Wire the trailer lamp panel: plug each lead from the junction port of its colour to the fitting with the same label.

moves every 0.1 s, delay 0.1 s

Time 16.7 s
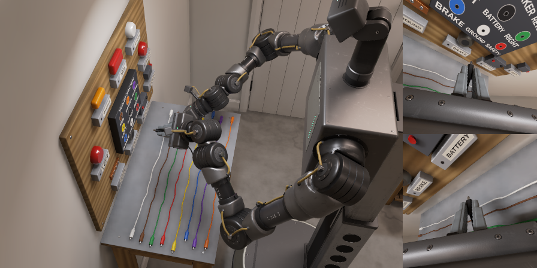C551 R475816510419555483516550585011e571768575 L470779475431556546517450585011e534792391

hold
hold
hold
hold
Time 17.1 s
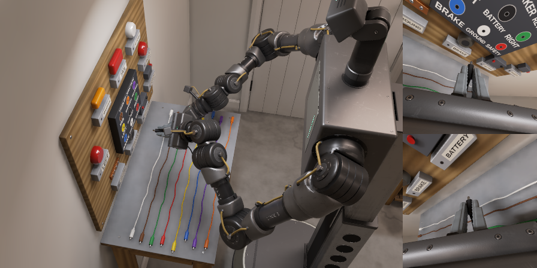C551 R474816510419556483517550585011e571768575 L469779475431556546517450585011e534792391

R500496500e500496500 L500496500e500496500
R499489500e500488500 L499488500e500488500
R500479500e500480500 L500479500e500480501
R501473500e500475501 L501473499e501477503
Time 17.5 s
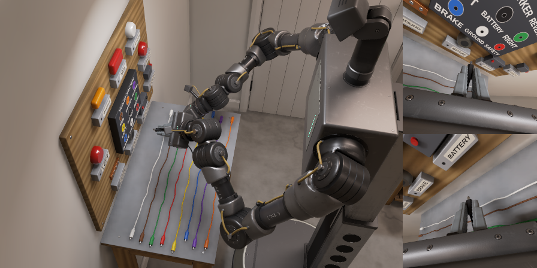C551 R474814510419556483516550585011e571766575 L469777475431556546517450585011e534790391

R501472500e500475501 L501472499e502477504
R500475500e500476500 L500475500e501477501
R500483500e500480499 L500484501e498478495
L500493500
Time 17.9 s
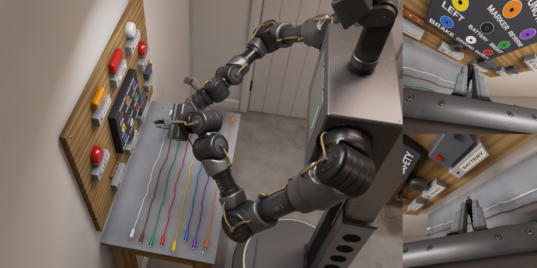C551 R475805510418555483516550585011e571757576 L470768475431556546517450585011e535781393

hold
hold
hold
hold
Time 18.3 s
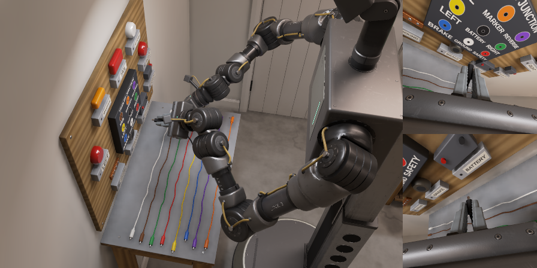C551 R475802510419556483516550585011e571754575 L470766475431556546517450585011e534778391

hold
R490501499 L491497502
R480502498 L482494505
R472502497 L474491508
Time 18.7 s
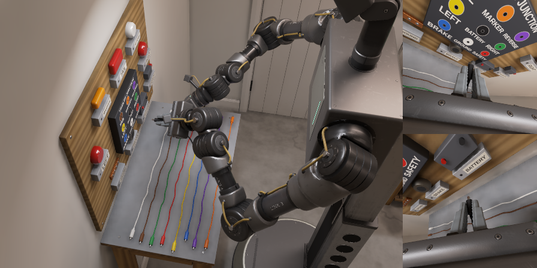C551 R474802510419555483516550585011e570754575 L469765475431556546517450585011e534778392

R471503497 L472491508
R474503497 L474491507
R479501498 L480493505
R488500498 L489495503
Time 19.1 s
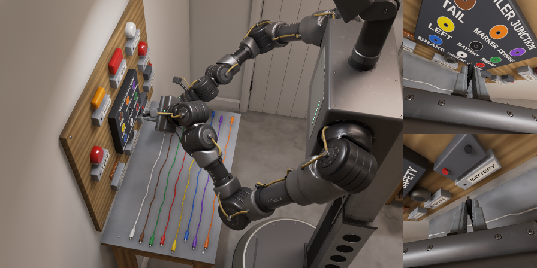C551 R463803509419555483516550585011e564755570 L459762479431556546517450585011e532775400

hold
hold
hold
hold
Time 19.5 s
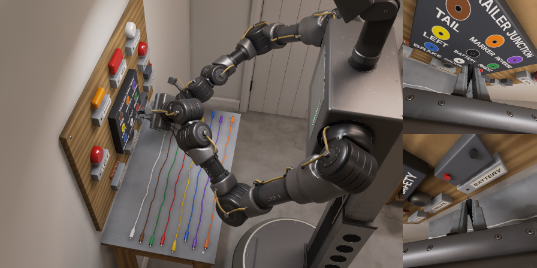C551 R460803509419556483516550585011e561755568 L456761479431556546517450585011e531774402

hold
R497500501 L496499499
R494500502 L493498500
R492499502500499500500 L491498501
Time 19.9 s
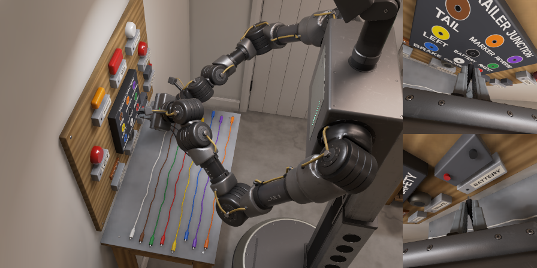C551 R460803509419556483516550585011e561754568 L456761479431556546517450585011e531774402

R492500502 L491499501
R492500502 L491500501
R492500501 L492500501
R492499501 L492500501
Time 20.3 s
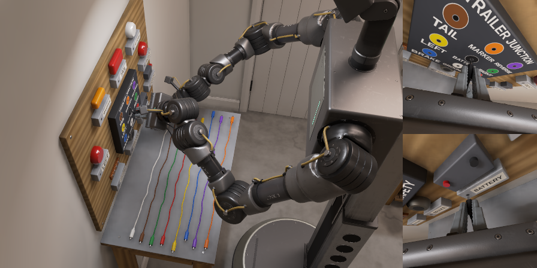C551 R457804510419556482516550585011e560754567 L452761480431556546517450585011e529773403

R492500502500501501500 L493500501500500501500
L493500501
hold
hold
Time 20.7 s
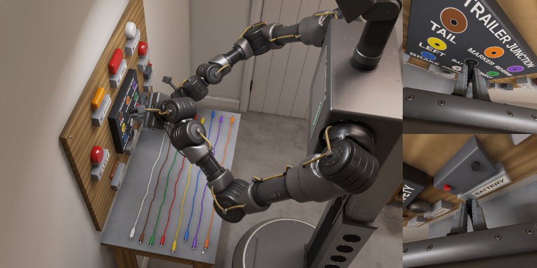C551 R455803510419555482516550585011e559754566 L451761480431556546517451585011e528772403

hold
hold
R492500502 L492500502
R488501502500501501500 L488500502501499501500
R486501503 L486501503
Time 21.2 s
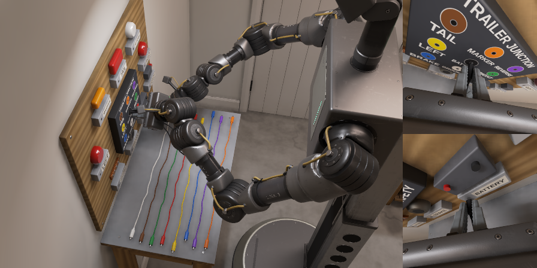C551 R455803510419555482516550585011e558754566 L451761480431556546517451585011e528771403

R485501503500501502500 L484501503501499502500
R485501503
hold
L488501503
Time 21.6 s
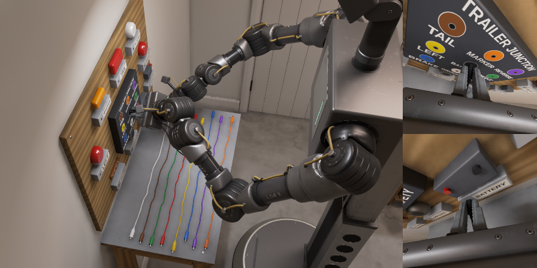C551 R454803510418555483516550585011e557754565 L449761480431556546517451585011e527770403

hold
hold
R492500502500500500500 L492500502501500501500
R496500501 L496500501501500500500
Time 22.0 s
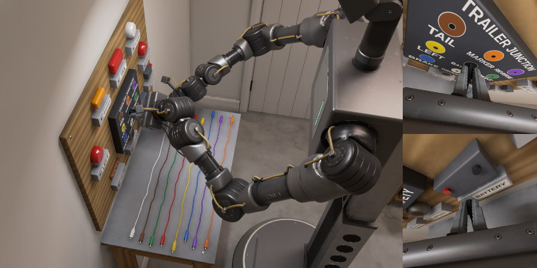C551 R454803510418555483516550585011e557754565 L449761480431556546517451585011e526770403

R500500501 L499500500
R502500500 L502500499
R503500500 L502500499
hold
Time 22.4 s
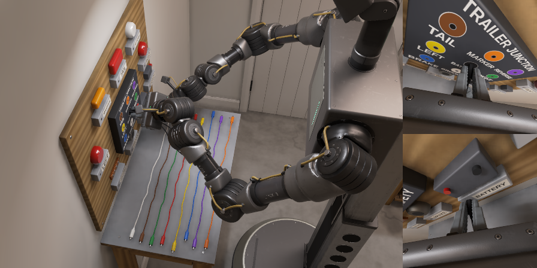C551 R454803510418555482516550585011e558754566 L449761480431556546517450585011e527771403

hold
hold
hold
R501500500 L501499499
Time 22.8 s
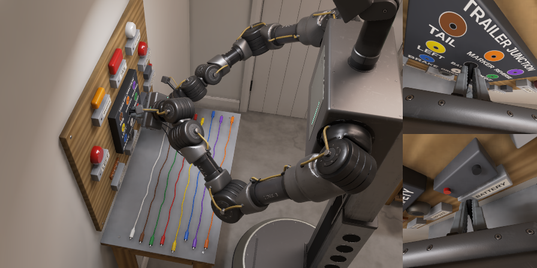C551 R454803510418555483516550585011e558754566 L449761480431555546517450585011e527771403

R499500501500500499512 L499499500500500500512
hold
hold
L499501500
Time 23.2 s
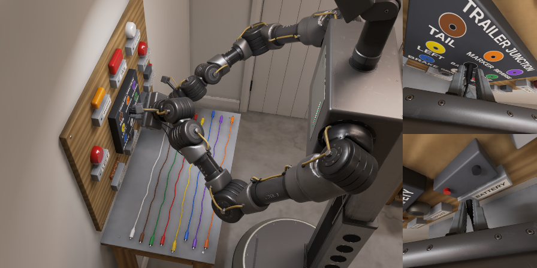C551 R454803510419555482516550585013e558754566 L449761480431555546517450585022e527771403

R501499500500500500503 L501500499500500500503
R510493501 L508494495
R519486503 L517487490
R526480503 L524481488
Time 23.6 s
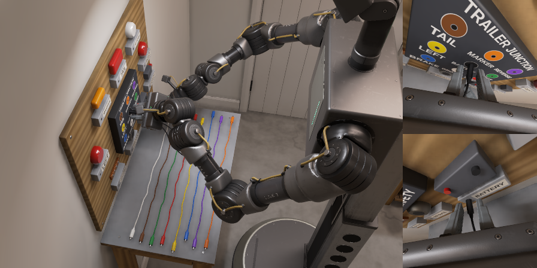C551 R454803511419556483516550585026e559753567 L450760480431555546517450585026e528771403

R529477504 L527481488
R531476510502503499500 L528485483500496500500
R531477521505507498500 L527494476500491499500
R523483532508512497500 L519507468500486499500
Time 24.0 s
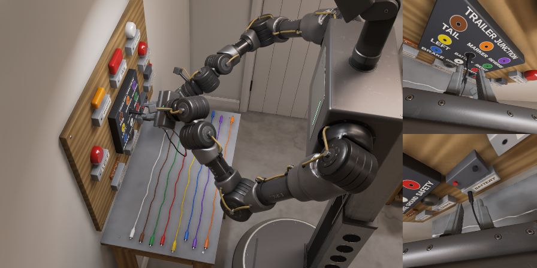C551 R467794514419556485518549585026e565750574 L461753474429555545515450585026e534775406

R514491541510515495500 L510521463500482500500
R506499545511516495500 L501532461499480500500
R502504545511517494500 L496538460499480499500
R502509542511518494500 L494541461498480498500
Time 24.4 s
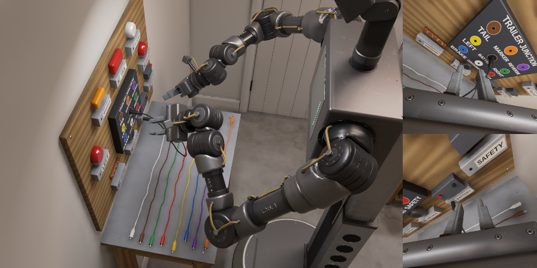C551 R472790527420560504534538586026e568747580 L465759462422555530498450587026e522769382

R505511536510518495500 L493542462497480497500
R508515528509519495500 L492543461495481497500
R510519520507519495500 L491545460493481496500
R512523512506519495500 L489547460491482495500
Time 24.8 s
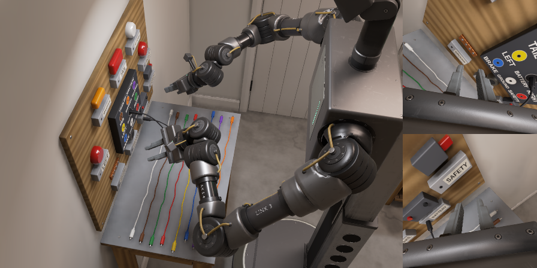C551 R474795542430564533558523578026e566749577 L462777446419558504472454584026e514759369

R513526506505520495500 L487548461491483494500
R515528500504520496500 L486548463490484493500
R516530496503520496500 L487548464489484493500
R516531493503519496500 L487547465488484492500
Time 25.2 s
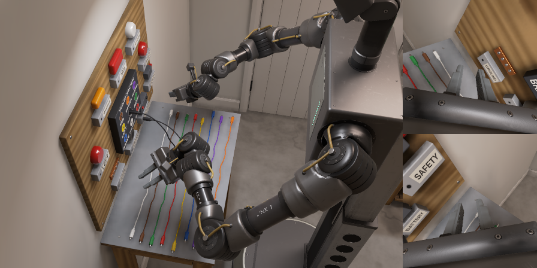C551 R479805544445565553577515562026e565758567 L456795431425563479450468580026e515760367

R513532493503519496500 L487547466488485492500
R509532493503520496500 L487546468489485492500
R503533494503520496500 L488546471490484492500
R492532495502519495500 L490542478491484493500
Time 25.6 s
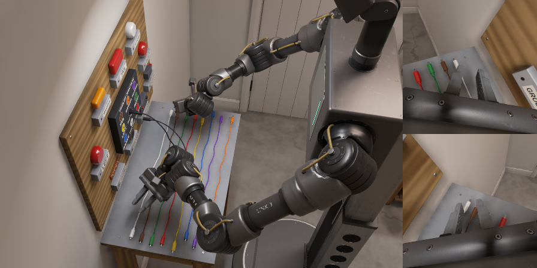C551 R484817541465565567591508540026e561765555 L451813418439565455432486572026e516763373

R483529497502517495500 L493538485493485493500
R478524499502514495500 L495530492495488495500
R479518500501510496500 L497522496497490496500
R486510500500506498500 L499512499498494498500
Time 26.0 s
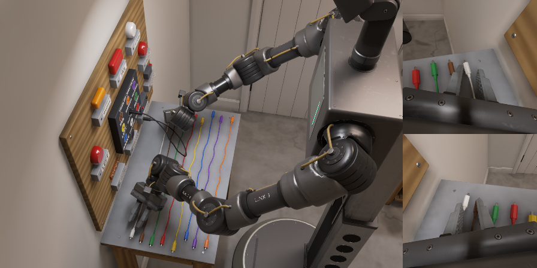C551 R478828541484564575598501520026e550765538 L449827413454564439419498558026e517764386

hold
R500500500500500500500
hold
hold
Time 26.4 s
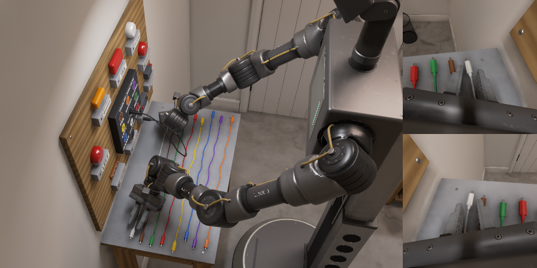C551 R475829541488564575599500516026e545763531 L448829412457564436417500555026e517763392

R497503508500497500500 L495504494501502499500
R495507516500495500500 L491508489501503499500
R496511517 L492513488
R498514510500497501500 L496515493
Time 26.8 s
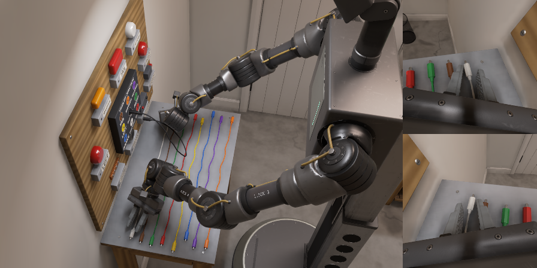C551 R474831544485564575598500520026e545762532 L446831410456565438418500557026e516763391

R500512504 L499512497500501500500
R500508501 L500508499
hold
hold
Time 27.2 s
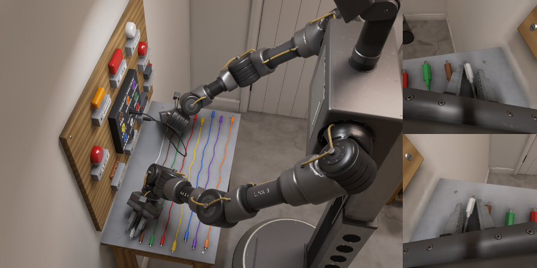C551 R474835546483564575598500522026e545762532 L446835409456565438418500558026e516763392

hold
R500502499499500499489 L500502500500500500489
hold
hold
L500502501
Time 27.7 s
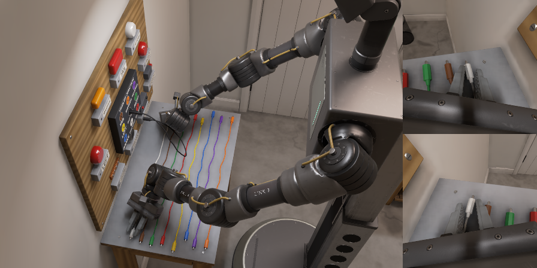C551 R474835546483564575598500522024e545762532 L446835409456564437419500558020e516763393

R499502500500500500500
hold
R499502500500500500493 L500502501501500500493
R499502500499500500493 L500502501501500500493
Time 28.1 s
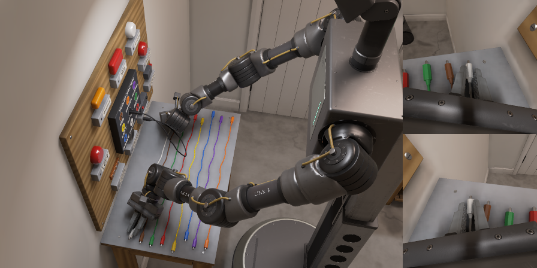C551 R475835546483564575598500522015e545762532 L446835409456564437418500558015e516763393

R499502500499500500494 L499502501501500499494
R499502500499500500494 L499502501500500499494
R499502500500500500494 L499502501500500500495
hold
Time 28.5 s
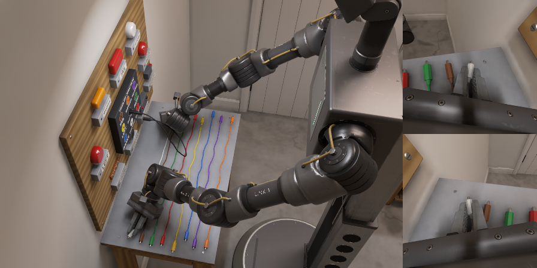C551 R475835546484564575598500522011e545762532 L446835409456565438418500558011e516763393

hold
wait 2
R501491496499499500500 L503492504501501499500
R503480492499497500500 L507481508501503500500
R504469489500493501500 L509472512501507501500
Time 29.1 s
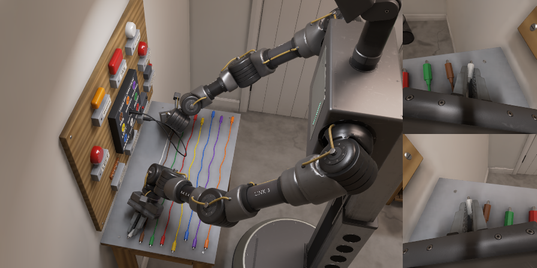C551 R475834545483564575598500522011e545762532 L446834409456565438419500558011e517763392

R506466487500489501500 L510470515501510502500
R505469489498486503500 L507472517502513502500
R503475492495484506500 L504475517503514502500
R500482496492483508500 L501478515504514503500
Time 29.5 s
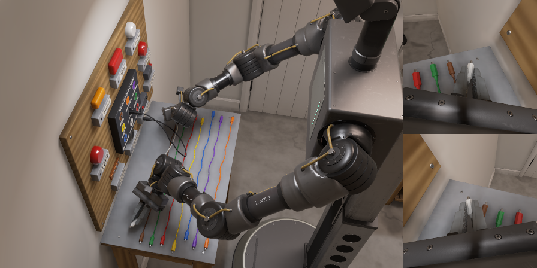C551 R476823541473565571594502534011e551763543 L450824414447565445426497567011e517764382

R499487497490483509500 L499480512504513503500
R499489499489484510500 L498481510505512503500
R499489499489484510500 L498481509505511503500
R499490499488484510500 L497482509506511503500
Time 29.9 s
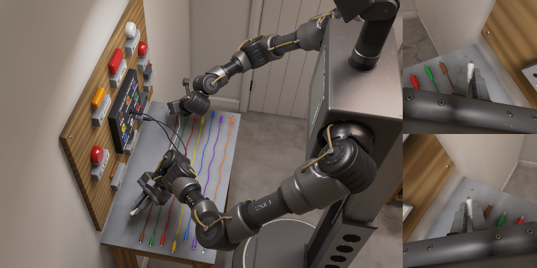C551 R476817539454568557585515551011e558760558 L450816419438565457438492578011e516763374

R499491499488484510500 L497482508505510503500
R500493500488485510500 L496482508505510502500
R500493500487485510500 L497483508505510502500
R500492499487485510500 L497483507506510503500
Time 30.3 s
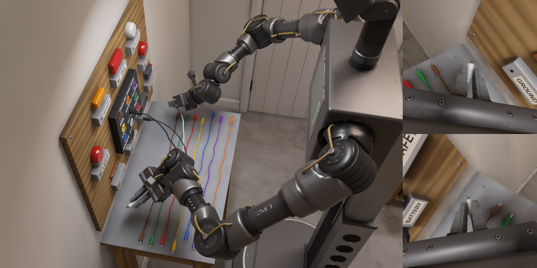C551 R476813539433567533568536564011e561748574 L449809423429565472451483586011e515760367

R500490498487485511500 L498484507506510503500
R500489496487486511500 L498484506505510503500e499492481
R500487495486487511500 L499485507505510502500e500493482
R501486492485488511500 L500485506505511502500e500491481
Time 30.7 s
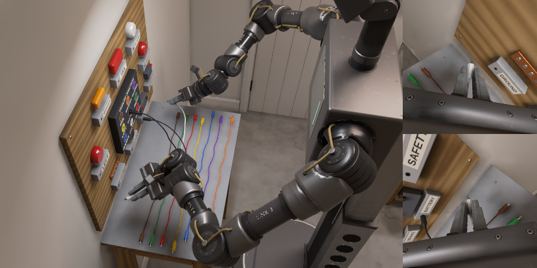C551 R476810538421560508549555567011e567740583 L448802426425564487463475590011e514757361

R501485490485488511500 L501485506506511502500e498489481
R502485487484489511500 L502487506506511502500e499490481
R502484484483490510500 L503488505506510502500e500490482
R502482481482491509500 L504489505505510502500
